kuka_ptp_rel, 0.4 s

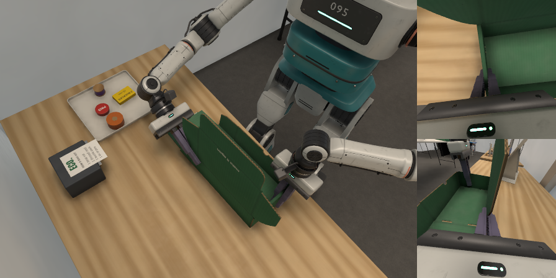R joints 36 26 -27 65 100 -74 -81, 560 -97 67, 13 90 -42, 99 -14 0, 3. L joints 68 38 -85 102 -118 80 57, 490 152 33, 20 -2 -98, -13 -99 -1, 9. Torso joints 363. Base. Camera 925 218 947, -42 -33 -85, -66 75 4

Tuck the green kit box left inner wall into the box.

R: PTP_REL {A1 0.25, A2 -0.20, A3 -0.07, A4 -0.57, A5 -0.02, A6 -0.10, A7 -0.18}
R: GRIP(0.4)
L: PTP_REL {A1 -1.59, A2 -0.71, A3 -0.78, A4 -1.84, A5 -1.46, A6 -1.84, A7 -0.38}
L: GRIP(4.0)
